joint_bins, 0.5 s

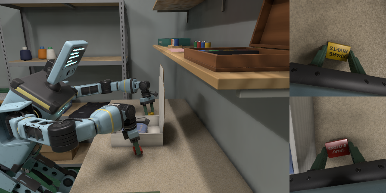R joints 133 41 -93 93 -93 80 -141, 618 -207 27, 23 6 -97, 25 -97 0, 54. L joints 127 38 -85 59 94 -82 -27, 702 319 22, 17 -18 -97, -73 -69 0, 54. Torso joints 255. Base. Camera 650 -1147 561, 1 96 -27, 100 -2 -1

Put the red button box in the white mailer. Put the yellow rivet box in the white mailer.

147 115 139 108 142 153 135 113 147 132 126 147 126 116 181 115 128 128 128 128
